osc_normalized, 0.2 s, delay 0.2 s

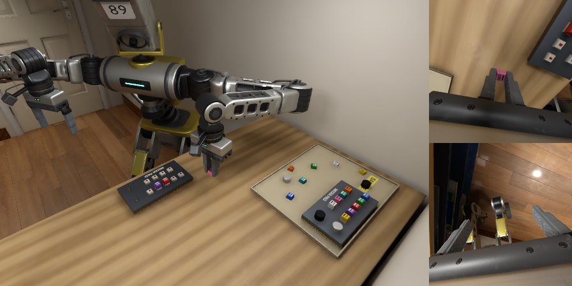R 306 -175 138, 0 0 -100, 0 -100 0, 110. L 264 325 62, 0 0 -100, -35 -94 0, 17. Base. Camera 775 509 563, -76 -26 -59, -32 95 0

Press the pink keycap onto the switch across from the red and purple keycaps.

[0.000, 0.000, 0.000, 0.000, 0.000, 0.000, -1.00, 0.094, -0.342, -0.001, 0.008, 0.001, -0.093, 0.84, 0.000, 0.000, 0.000]
